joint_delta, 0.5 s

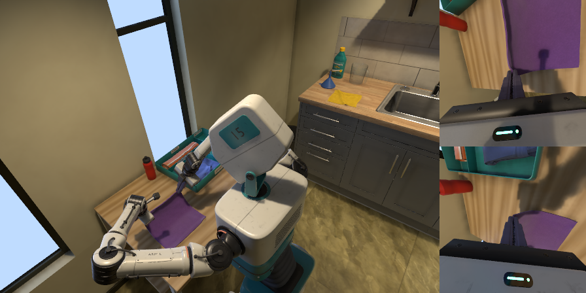R joints 132 -4 -147 96 -63 23 163, 550 0 114, 41 18 -89, -91 -1 -42, 3. L joints 115 52 -124 108 86 -50 -35, 547 224 115, 41 -18 -89, -91 -1 -42, 3. Torso joints 330. Base. Camera -289 524 1132, 55 -56 -62, -75 -66 -7

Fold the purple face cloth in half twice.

R526538512583462467431497 L510555505599429475562497 B500500500
